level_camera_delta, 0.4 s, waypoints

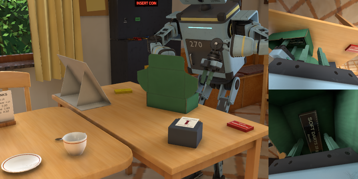R 214 506 1640, 1 100 0, -58 0 -82, 70. L 385 389 1601, -31 93 -18, 54 1 -84, 30. Base. Camera 541, 0 26 97, 100 1 0

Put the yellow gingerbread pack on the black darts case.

R478413524500500500516 L500500500500500499500 B500500500
